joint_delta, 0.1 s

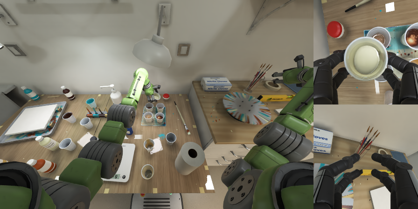R joints 50 36 64 22 46 -78 56, 626 -703 422, 79 -36 -50, -10 -88 47, 22, tips 18 -19 146, 18 19 146, -18 19 146, -18 -19 146. L joints -9 50 27 21 50 -104 33, 722 16 153, 15 -32 -93, -97 14 -21, 46, tips 19 31 146, 18 -31 147, -18 -29 146, -18 29 147. Torso joints 657. Base. Head 0 48. Camera 114 -3 751, 67 0 -75, 0 -100 0

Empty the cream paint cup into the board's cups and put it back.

R500500500500500500500499t500500500i500500500m500500500r500500500 L500500501500500500500486t500496499i500507499m500506499r500494499 B500500500
